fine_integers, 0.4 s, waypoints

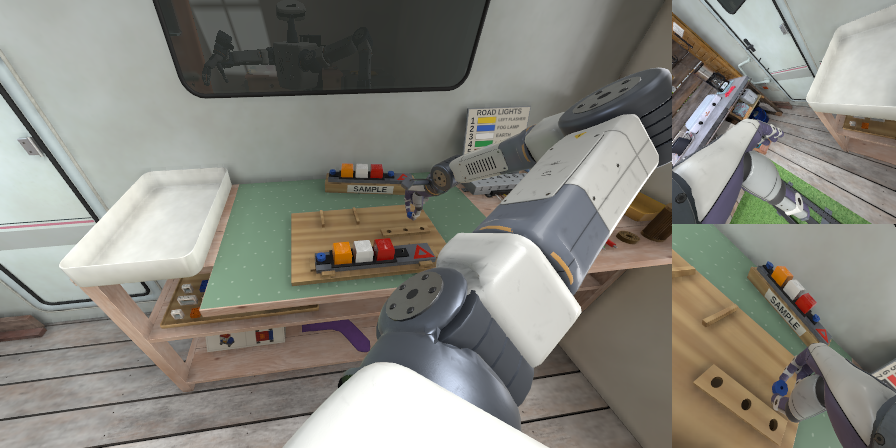R 234 -768 62, 0 -1 -100, 70 -71 0, 9, tips 15 30 124, 15 64 125, 7 44 64, -10 41 57, -22 41 52. L 625 2 258, 0 0 -100, -100 0 0, 96, tips 15 12 123, 21 -106 124, 4 -106 125, -13 -107 122, -28 -104 102. Base. Head -59 39. Camera 94 -74 552, 40 -67 -63, -86 -52 0
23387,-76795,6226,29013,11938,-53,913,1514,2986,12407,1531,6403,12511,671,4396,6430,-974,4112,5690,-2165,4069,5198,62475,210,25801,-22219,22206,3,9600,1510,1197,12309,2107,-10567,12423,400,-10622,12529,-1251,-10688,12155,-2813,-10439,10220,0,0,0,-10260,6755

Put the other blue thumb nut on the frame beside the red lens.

22325,-69254,7226,28897,12385,-21,0,1604,3964,12159,1714,5320,12216,670,4495,6273,-1070,4276,5550,-2144,4111,5164,62497,223,25792,-22221,22212,-1,9600,1509,1197,12309,2107,-10568,12423,400,-10622,12529,-1251,-10688,12155,-2813,-10440,10220,0,9,4,-10258,6755
